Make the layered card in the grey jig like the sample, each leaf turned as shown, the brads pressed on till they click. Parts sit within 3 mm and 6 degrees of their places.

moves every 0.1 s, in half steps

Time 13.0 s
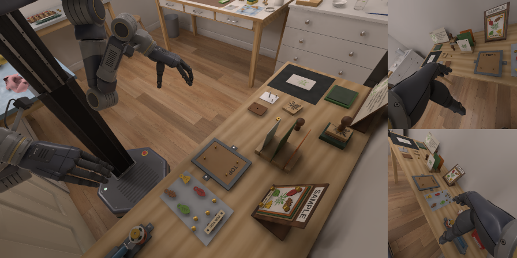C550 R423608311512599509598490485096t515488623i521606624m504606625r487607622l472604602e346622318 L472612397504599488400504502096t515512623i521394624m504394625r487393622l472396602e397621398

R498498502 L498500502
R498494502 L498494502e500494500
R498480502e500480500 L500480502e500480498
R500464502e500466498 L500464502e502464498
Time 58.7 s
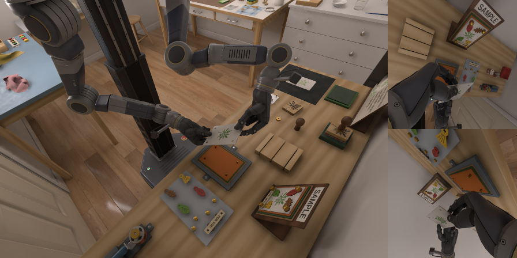C550 R502639355573446458543584468000t515542624i522554625m504553625r490540558l479540552e383615389 L526623348417532455454415526009t514465624i523441626m506441625r490457557l478459551e482589400

Lt501505500i501495500r500502507l500501504
Lr500501504l500501502
Rt502524489r500501499l500501499 Lr500500503l500500502
Lr500500502
Lr500500502
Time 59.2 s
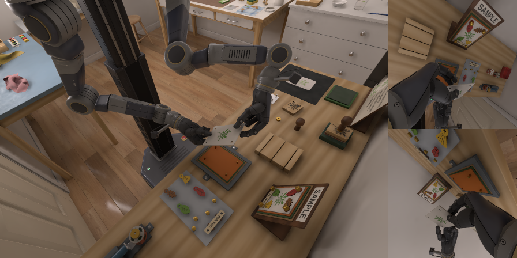C550 R502639355573446458543584468000t516542624i523554625m509553625r490542556l478542551e383615389 L526623348417532455454415526017t515469624i524437626m506437625r490459563l478460556e482589400

Rr500502499 L508496508r500500502l500500502
L518492513r500500502
L527488517
L533486521r500501501l501500501
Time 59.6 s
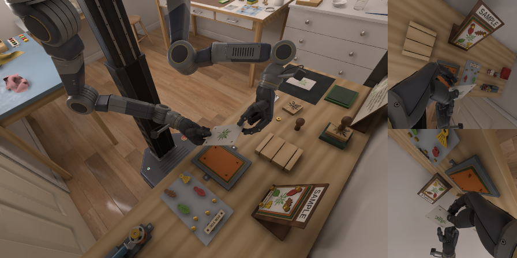C550 R502639355573446458543584468000t516542624i523554625m509553625r490543556l478542551e383615389 L530622350417532455453415525018t515469624i524437626m506437625r490459566l478460558e485589400

R498502504506504508500 L529488519
R496506504514506516500 L522490515498500498500t500505500i500496500m501495501
R494510506521508523500 L520492513494502492500t500511500i500489500m501488501l500501501
R494512508525510531500 L522496515492504488500
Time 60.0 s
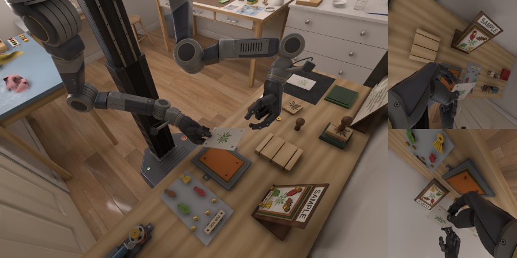C550 R501641356576459450532591475000t516542624i523554625m509553625r490543556l478542551e382614393 L536620353417533455452417528028t515474624i524432626m506432626r490460566l479461559e490588400

R496512508527510533500 L533498521487506480500
R498512506529510533500 L547498529481508473500
R498516506531510535500 L557498536477508469500e524508511
R498518508533512539500 L569496542471510461500
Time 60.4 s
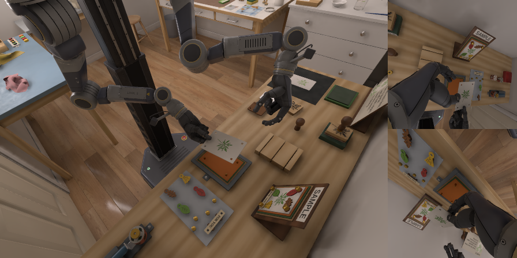C550 R501645356578492438506600495000t516542624i523554625m509553625r490543556l478542551e386615395 L546620359422542454439432541040t515480624i524426626m507425626r490460566l478461560e494590402

R498520510535512541500m496487493 L577496546467512455500
R498528510531510535500 L581502550467512453500
R498534506521506525500m499488494 L580508552467512453500
R498534502510504512500m504491495 L575512550467512455500
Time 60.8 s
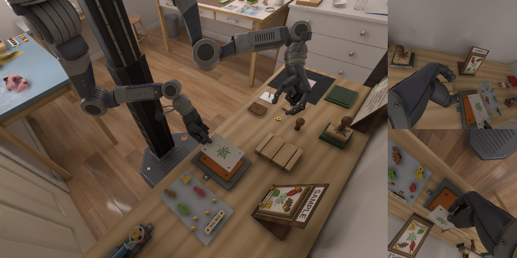C550 R500652358571525434481597517000t515542624i522554625m502552625r490543556l478542551e396618388 L565621368434555448427469561040t515480624i524426626m507425626r490460566l478461560e504593408

R496530500 L567514544471512459500
R496520500t501524489m500489494 L549510533479508469500e541496521
R498508500500500500500 L531506521485504478500
L514500510492502488500
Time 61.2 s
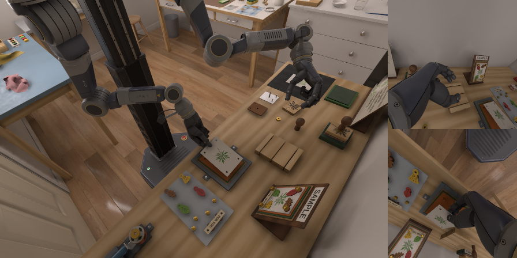C550 R500657358570527434480596519000t516542624i523554625m506553625r490543556l478542551e396618388 L578624375445560442427499568040t515480624i524426626m507425626r490460566l478461560e513593413

hold
hold
hold
hold
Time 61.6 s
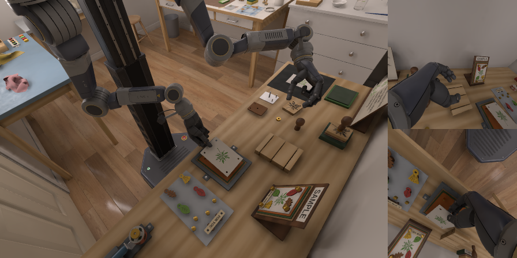C550 R500657358570527434480596519000t516542624i523554625m506553625r490543556l478542551e396618388 L578624376445560442427500569040t515480624i524426626m507425626r490460566l478461560e513593414

hold
hold
L496500498
R496498498
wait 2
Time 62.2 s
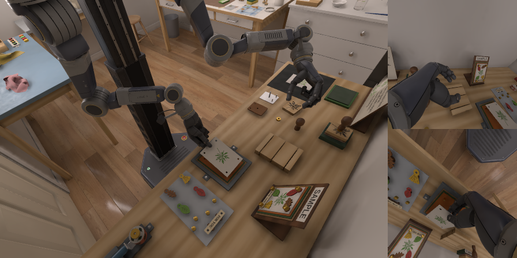C550 R500657357570527434480596519000t516542624i523554625m506553625r490543556l478542551e396618388 L578624375445560442427500569040t515480624i524426626m507425626r490460566l478461560e513593413

R498500502
hold
R498500500500500502500t500524490
R498500500498500504500
R500500500496498508500
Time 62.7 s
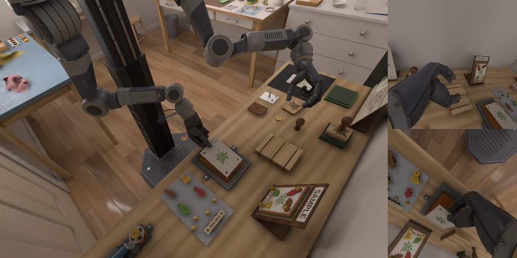C550 R500657357570528434478596518000t515542624i523554625m506553625r490543556l478542551e397618387 L578624375445560442427500569040t515480624i524426626m507425626r490460566l478461560e513593413

R500498500494498510500
R500500500494498510500
R498500502494498508500
R498498500496500506500
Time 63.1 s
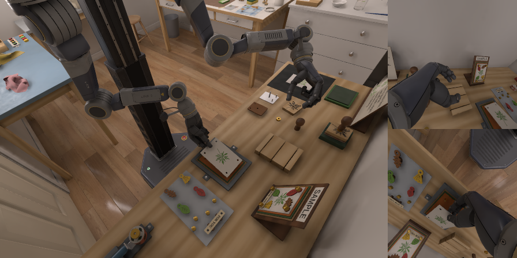C550 R500657357569531434471595514000t515542624i523554626m506553625r490543556l478542551e400619385 L578624375445560442427500569040t515480624i524426626m507425626r490460566l478461560e513593413

R498498500t499523489
hold
hold
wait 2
R498506500
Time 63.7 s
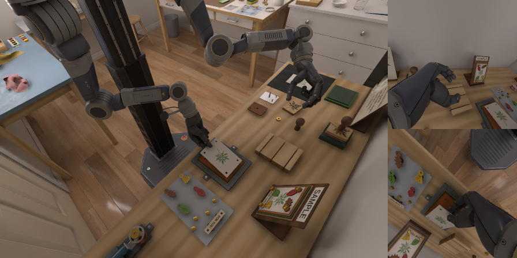C550 R500657357568531434470594514000t515542624i523554625m506553625r490543556l478542551e401619385 L578624376445560442427500569040t515480624i524426626m507425626r490460566l478461560e513593413

R498512500500498498500
R496516500
R496514500502500500500
R498508500506500506500
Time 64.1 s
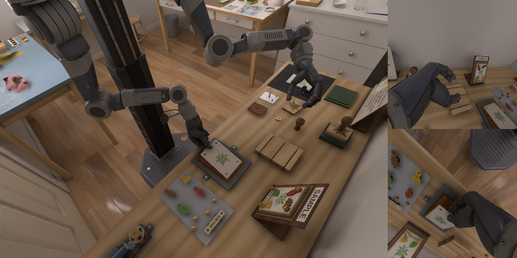C550 R500661357569531434470594514000t515542624i523554625m506553625r490543556l478542551e400619385 L578624376445560442427500569040t515480624i524426626m507425626r490460566l478461560e513593413

R498504500510500512500
R498504500514500516500 L498498500
R498504500517500518500
R498504500519500519500
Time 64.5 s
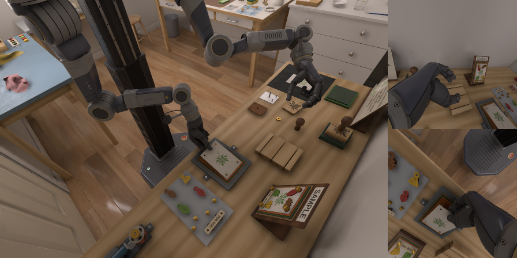C550 R500662357564545438461589523000t515542624i523555626m506553626r490543556l478542551e405619382 L578624375445560442427500569040t515480624i524426626m507425626r490460566l478461560e513593413

R500506500519500519500
R500506500517500518500
R498502500512500514500t499517493i499490496m499491495
R498500500508500508500t499506498i500496498m500496498
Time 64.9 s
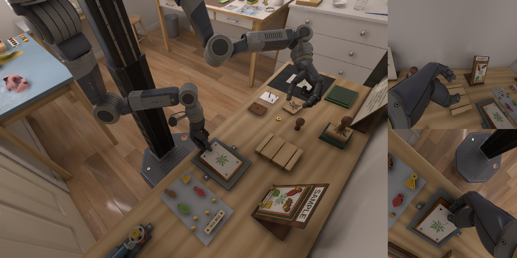C550 R500664357558560445450580534000t515543624i523556626m506554626r490543556l478542551e411619378 L578624375445560442427500569040t515480624i524426626m507425626r490460566l478461560e513593413

R498500502t500499500i499500500m500500499
Rt500497500i499501500m500501500
Rt500496500i499502500m500502500
Rt500496500i500503499m500503499
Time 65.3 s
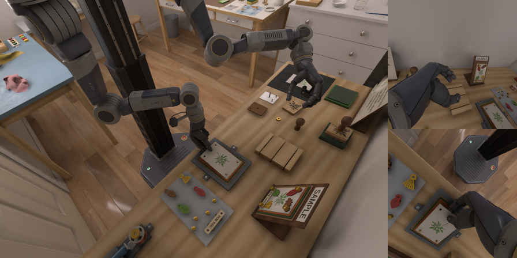C550 R500664358557561446449578535003t515540624i523558626m506556626r490543556l478542551e412618378 L578624375445560442427500569040t515480624i524426626m507425626r490460566l478461560e513593413

Rt500492500i500505499m500505499r500498504l500498504
Rt500494500i501502499l500499503
Rr500498506l501498506
Ri501499500l501500503
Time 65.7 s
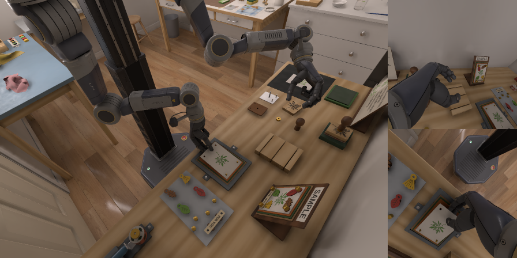C550 R500664358557562446449578535013t515533624i523561625m506559625r490541560l478540555e412618377 L578624375445560442427500569040t515480624i524426626m507425626r490460566l478461560e513593413

Rr500500504l500500503
R494500502m500502500r500500502l500500502
R492500504r500500502
R488500508m500503501r500500502
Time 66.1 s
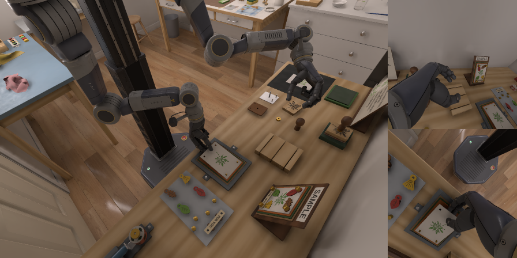C550 R499664358557562446449578535013t515533624i524561625m506559624r490541564l478540558e411619378 L578624375445560442427500569040t515480624i524426626m507425626r490460566l478461560e513593413

R486498512l501500501
R484498514r500499501
R484498514m500503501
R486498510l500499501
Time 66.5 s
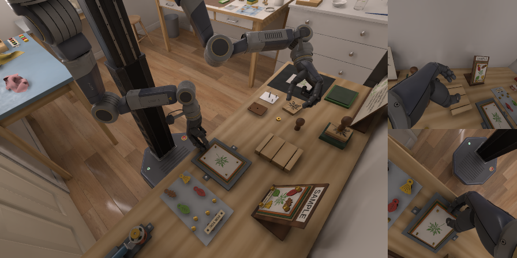C550 R496664361557562446449578535014t515533624i524561625m506562626r490540566l479540559e408619380 L578624375445560442427500569040t515480624i524426626m507425626r490460566l478461560e513593413

R492496504m500499500
R496496502
hold
hold
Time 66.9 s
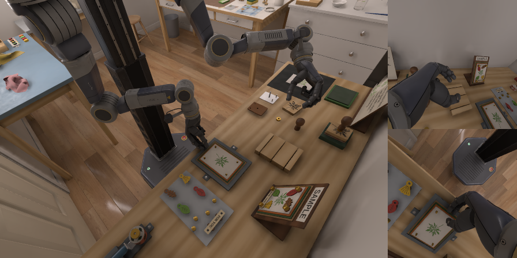C550 R495663362557562446449578535014t515533624i524561625m506561626r490540566l479539560e408619380 L578624375445560442427500569040t515480624i524426626m507425626r490460566l478461560e513593413

R498486500
R496470498502504500500
R488456488514516502500
R481448477526530501500
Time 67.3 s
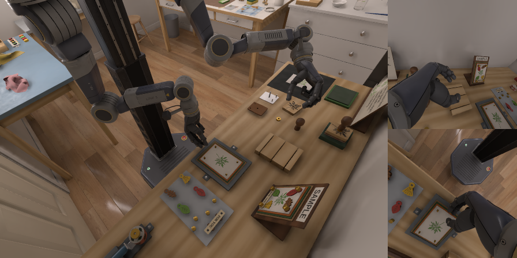C550 R494658361554564445451576541014t515533624i524561625m506561626r490540566l479539560e409619380 L578624376445560442427500569040t515480624i524426626m507425626r490460566l478461560e513593413

R477446469534538501500
R475452467536540503500
R481464473528532501500
R487476482518522501500
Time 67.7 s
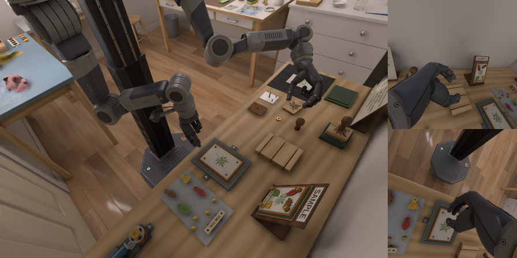C550 R489648354539578450466562570014t515533624i524561625m506561626r490540566l479539560e413618376 L578624375445560442427500569040t515480624i524426626m507425626r490460566l478461560e513593413

R492488492
hold
hold
hold
Rt500495501i500507502m500497497
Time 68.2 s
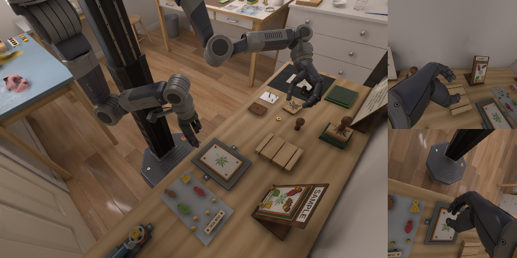C550 R488647353536580451468560574014t515532624i524561625m506561625r490540566l479539560e414618376 L578624375445560442427500569040t515480624i524426626m507425626r490460566l478461560e513593413

Rt499482503i498521503m499486485
Rt499467502i495534501m499481466
Rt500463498i495535497m500487458
Rt501474496i494523496m501497470
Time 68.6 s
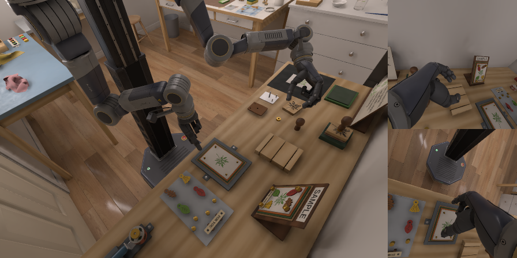C550 R488647353536579451468560574060t515496625i519600626m505542584r490540566l479539560e414618376 L578624375445560442427500569040t515480624i524426626m507425626r490460566l478461560e513593413

Ri496510497m501501486
Ri497503499m501501495
Rm500501497
R498500500502502498500t500503501i499496501
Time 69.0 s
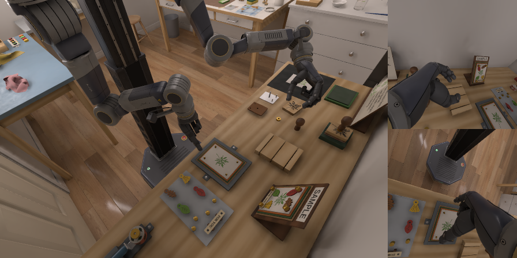C550 R488647353536580451468560574071t515488623i515604624m506543575r490540566l479539560e414618376 L578624375445560442427500569040t515480624i524426626m507425626r490460566l478461560e513593413

R494502496506508496500t500511501i500488501
R488506488512514494500t500511501i500488501
R481512481520524489500t500512500i500490499
R475518473526534485500t500510500i500490500
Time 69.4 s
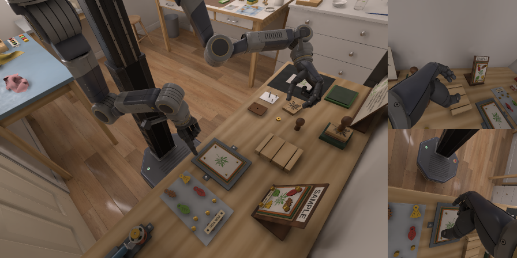C550 R485649350535583456484552584049t515503625i515589625m506544574r490540566l479539560e411618378 L578624375445560442427500569040t515480624i524426626m507425626r490460566l478461560e513593413

R471520469530538483500t500511500i500489500
R471520467530540483500t500512500i500488500
R471522467529540481500t500510500i500489500
R471524467529540477500t500510500i500489500
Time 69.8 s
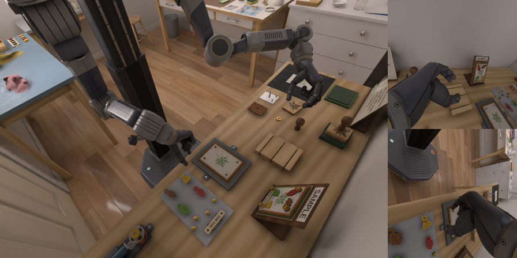C550 R479654343535587465518531593028t515516625i515574626m506544574r490540566l479539560e406619383 L578624375445560442427500569040t515480624i524426626m507425626r490460566l478461560e513593413

R469528467525540475500t500509500i500494500
R469532469521540473500t500502500i500498500
R471532471519538473500t500505499i500491498m500500499r500500499l500501499
R473530475515534474500t500503500i500497500m501500500r500501500l500501500
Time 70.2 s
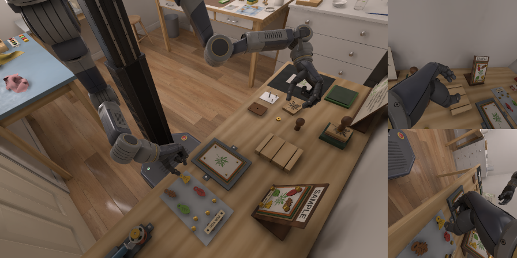C550 R473661336542585468549509587017t515523624i515566625m506543574r490540565l478539559e403618391 L578624375445560442427500569040t515480624i524426626m507425626r490460566l478461560e513593413

R479524481509526480500t500506499i500494499m500500499
R486516488506516488500t501515496i502487496m500500497r500501498l501500498
R492506494504508494500t500501500i500502500m500500501r500499500l501499500
Rm500500502r500499501
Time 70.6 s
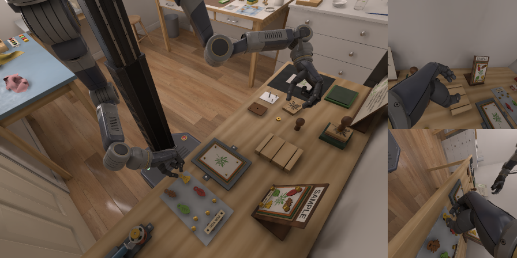C550 R471664334546582467559500581007t516531623i516562624m507543573r490540565l479539559e402618395 L578624375445560442427500569040t515480624i524426626m507425626r490460566l478461560e513593413

Rt499493502l500500501
R500500502
hold
hold
hold
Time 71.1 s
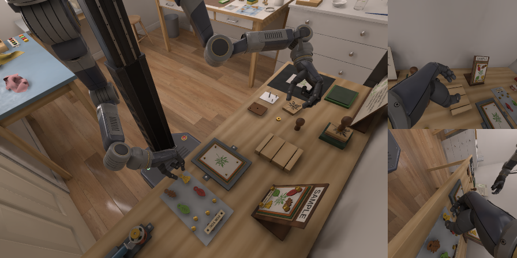C550 R471664334546582466559500581015t515526624i516567625m506544574r490540566l479539560e402618395 L578624375445560442427500569040t515480624i524426626m507425626r490460566l478461560e513593413

R504510498
R510522494500500498500
R514524492
R512520492
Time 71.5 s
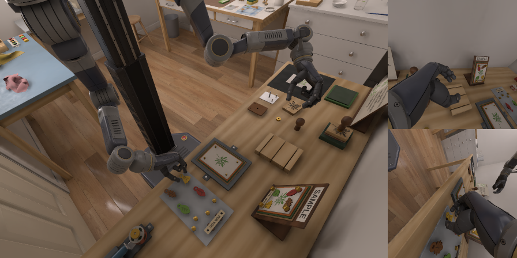C550 R473668332547582467559500581015t515526624i516567625m506544574r490540566l479539560e403618393 L578624375445560442427500569040t515480624i524426626m507425626r490460566l478461560e513593413

hold
R500502500
Rt500505500i499497500
R498500502t501506500
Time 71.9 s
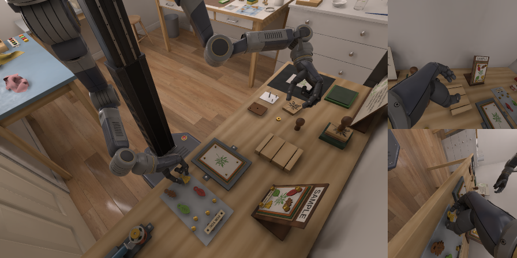C550 R474669332547582466558500581014t514526624i515567625m506543574r490540566l479539560e403618392 L578624375445560442427500569040t515480624i524426626m507425626r490460566l478461560e513593413

Ri500496500
Ri500498500
Rt501504499i501496499m500500499r500500499l500500499
Rt501505499i501495499m500500497r500500497l500500498
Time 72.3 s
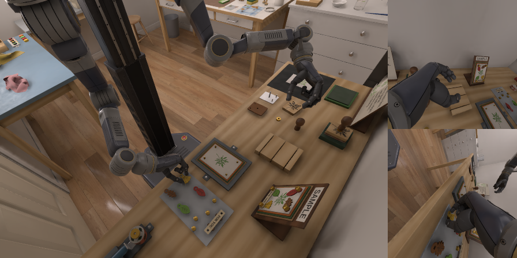C550 R474669332547582466559500581010t514530625i515565625m506543574r490540566l479539559e403618392 L578624375445560442427500569040t515480624i524426626m507425626r490460566l478461560e513593413

Rt501506499i501494499l500500497
Rt501505499i501495499m500500497r500500497
Rm500500497r500501498l500501498
Ri500496499m500500497r500501498
hold
R498498500l501500499
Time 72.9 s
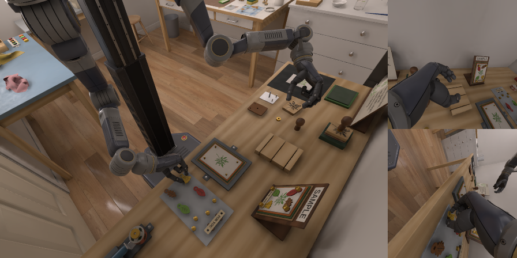C550 R474669332547582467558500581009t514530625i515564625m507544569r490541561l478540556e403618392 L578624375445560442427500569040t515480624i524426626m507425626r490460566l478461560e513593413

R500488500
R504476504498498500500
R514464514496496496500
R529462527496494492500
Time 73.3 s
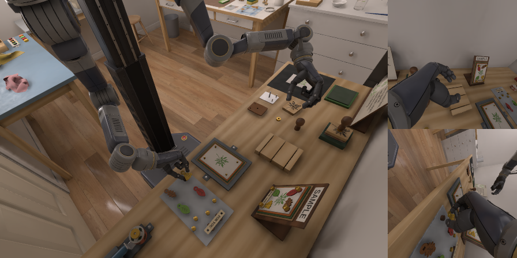C550 R476664334549580466557500582009t515530625i515564625m507544568r490541561l479540555e402618393 L578624375445560442427500569040t515480624i524426626m507425626r490460566l478461560e513593413

R549474545494490488500
R566486558492486484500
R568498560492486484500
R560508554494488484500
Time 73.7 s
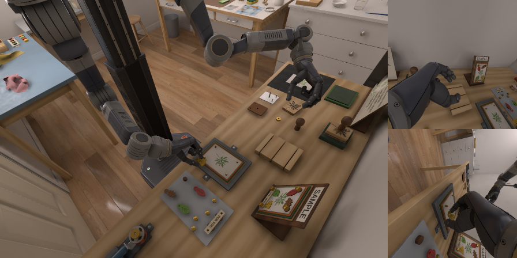C550 R491661346560573467549500587009t515530625i515564625m507544568r490541561l479540555e400618394 L578624375445560442427500569040t515480624i524426626m507425626r490460566l478461560e513593413

R541514539496492488500
R523516521496494492500
R510510510
R504502506
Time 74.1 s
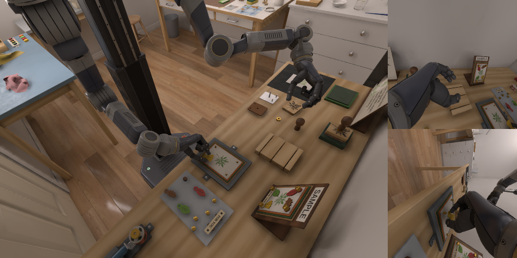C550 R497664350565569467545500589009t515530625i515564625m507544568r490541561l479540555e399618394 L578624375445560442427500569040t515480624i524426626m507425626r490460566l478461560e513593413

R500500502
hold
hold
R496504500500496500500
R494508500500494500500
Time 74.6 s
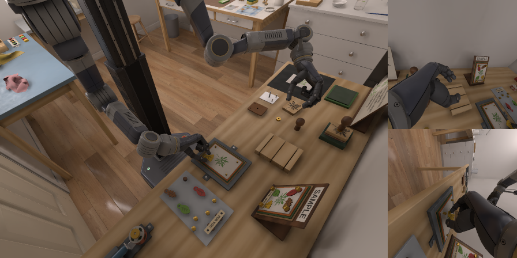C550 R497664350565569468544500590009t515530625i515564625m507544568r490541561l479540555e399618393 L578624375445560442427500569040t515480624i524426626m507425626r490460566l478461560e513593413

R494508500
R496506500500498500500
R498504500
R500504500
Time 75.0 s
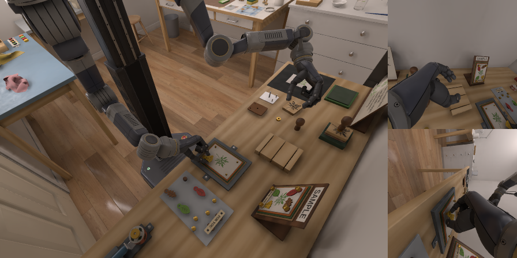C550 R496666350566569470543500591009t515530625i515564625m507544568r490541561l479540555e400618393 L578624375445560442427500569040t515480624i524426626m507425626r490460566l478461560e513593413

hold
Rt500503499i501497499
R498498502t500501500i500499500
Rt500499500i500501500
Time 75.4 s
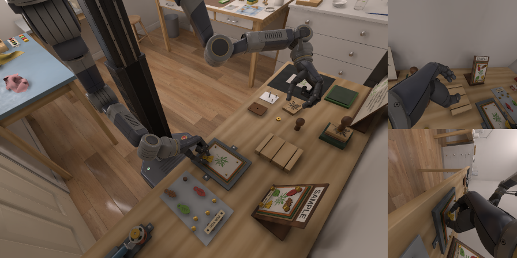C550 R496667350566569469543500590010t515530625i515565625m507544568r490541561l479540555e400618393 L578624375445560442427500569040t515480624i524426626m507425626r490460566l478461560e513593413

Rt500498500i500502500
Rt500497500i500503500
hold
Rt500498500m500500502r500500502l500500502
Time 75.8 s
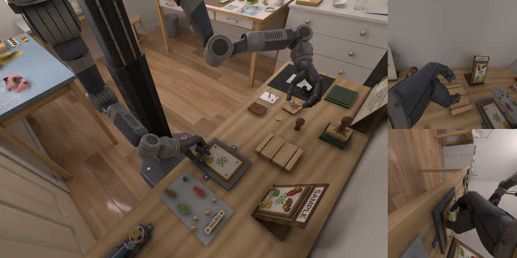C550 R496667350566569469543500590015t514526625i515568626m507544569r490541561l479540555e400618393 L578624375445560442427500569040t515480624i524426626m507425626r490460566l478461560e513593413

Rl500499502
Ri500499500m500500502l500499503
Ri500499500m500500502r500500502
Rm500500502l500500502
Rm500500502r500500502
Rm500500502l500500501
R498496500m499500502r500500501
R498484500
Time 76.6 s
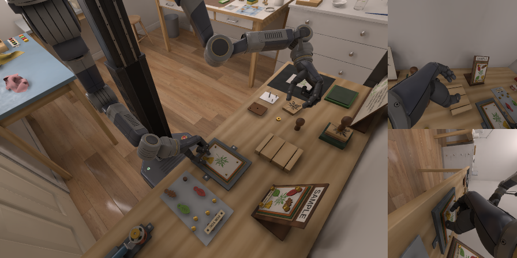C550 R496666350566569470543500591015t514526625i515568626m506543573r491540565l478539559e400618393 L578624375445560442427500569040t515480624i524426626m507425626r490460566l478461560e513593413

R496472496t501497500i500503500
R485472476502502502500t501496500i500504500
R475476451502502506500
R466482431504504508500
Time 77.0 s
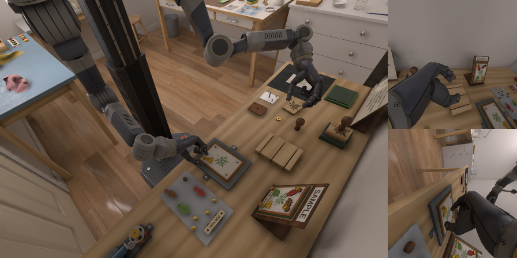C550 R493661344564571470543500590020t515523625i515571626m506543574r491540566l478539559e402618391 L578624376445560442427500569040t515480624i524426626m507425626r490460566l478461560e513593413

R460488419504504508500
R456494415504504510500
R456498415504504510500
R458498415506506510500
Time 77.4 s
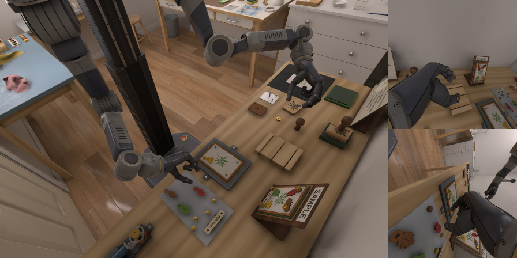C550 R484659326558576470546499589021t515522625i515572626m506543574r491540566l478539559e408619382 L578624375445560442427500569040t515480624i524426626m507425626r490460566l478461560e513593413

R458500417504506510500
R460510423504504510500e516492438
R466520435504504508500
R475520455502502506500
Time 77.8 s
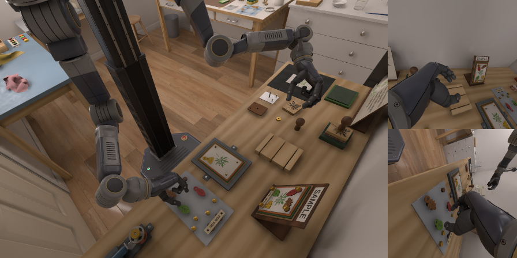C550 R475662309552581472549499587021t515522625i515572626m506543574r491540566l478539559e412617369 L578624375445560442427500569040t515480624i524426626m507425626r490460566l478461560e513593413

R485514474
R494506488500502502500
R498502496
hold
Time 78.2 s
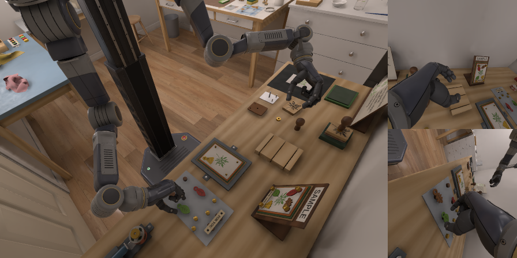C550 R473664305550582472550499586021t515522625i515572626m506543574r491540566l478539559e413616366 L578624375445560442427500569040t515480624i524426626m507425626r490460566l478461560e513593413

hold
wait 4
R500500504
hold
R498498502
